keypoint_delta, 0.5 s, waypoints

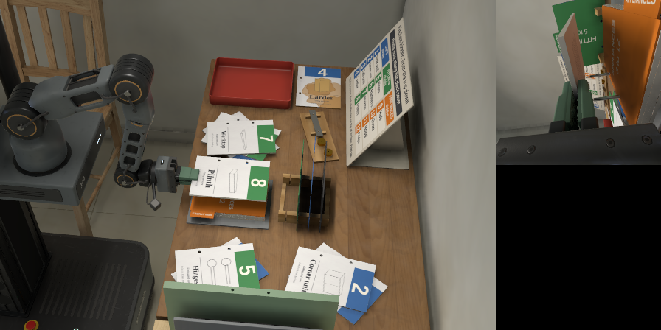R -147 1368 1254, 100 0 -10, 0 100 0, 4. Base. Camera 1464, 0 73 69, 100 0 0

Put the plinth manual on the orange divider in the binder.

R501523501499502500500493499 B499500500
